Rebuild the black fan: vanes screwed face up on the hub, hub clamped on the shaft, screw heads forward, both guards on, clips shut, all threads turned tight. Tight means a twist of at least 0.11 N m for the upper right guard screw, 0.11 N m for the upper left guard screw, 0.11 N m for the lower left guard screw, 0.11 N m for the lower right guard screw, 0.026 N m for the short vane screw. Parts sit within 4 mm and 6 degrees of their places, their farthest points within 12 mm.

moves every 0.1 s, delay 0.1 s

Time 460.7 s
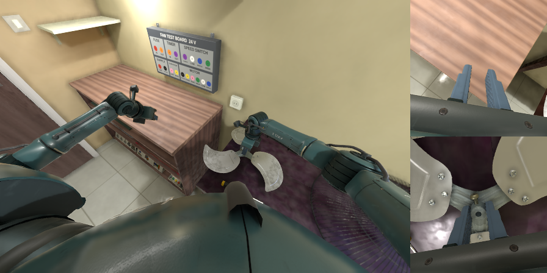C549 R553648351499600502556499583023e583574286 L437610376512579561598500481023e386574282 E511549

R526499472499518501500
R526499472499517500500
R526499472500517500500
R526500471500518500500
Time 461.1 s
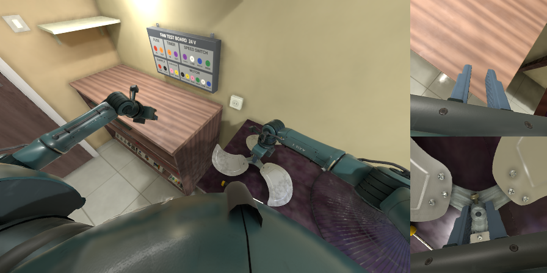C549 R564648339498600501575500566023e599576276 L437610376512579561598500481023e386574282 E511549

R527500471499518500500
R526500473499517500500
R522503476500514500500
R517506482500511500500
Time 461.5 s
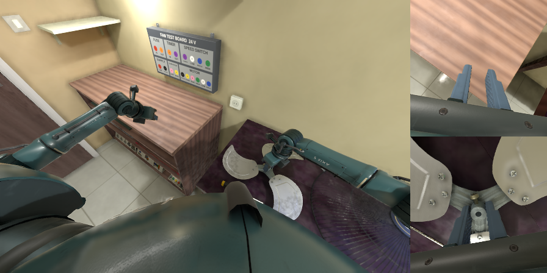C549 R575649327499600502590500544023e610575264 L437610376512579561598500481023e386574282 E511549

R509512490499506500500
R503517497
R500520500500500500500
R500518500
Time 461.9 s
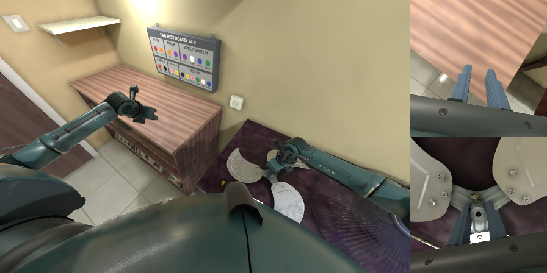C549 R579655323499600502593501537023e613577259 L437610376512579561598500481023e386574282 E511549

R499511500
hold
hold
hold
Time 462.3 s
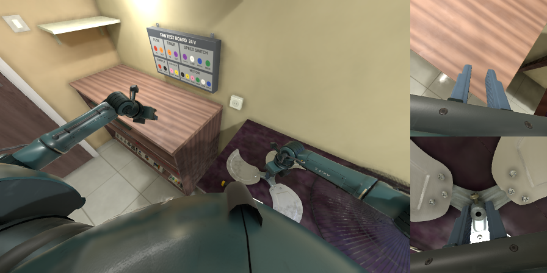C549 R579659324499600502593501537023e611579260 L437610376512579561598500481023e386574283 E511549

R500500500
R500502500
R500505500
R500499500
R500498499
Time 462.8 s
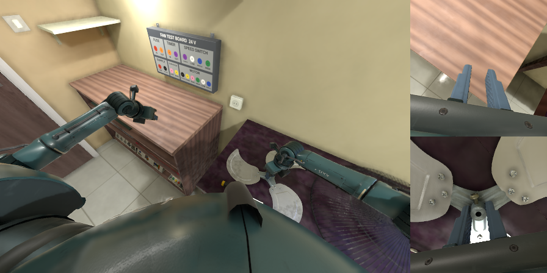C549 R579659324499600503593500537023e611579260 L437610376512579561598500481023e386574283 E511549

hold
hold
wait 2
R500500500500500500513
hold
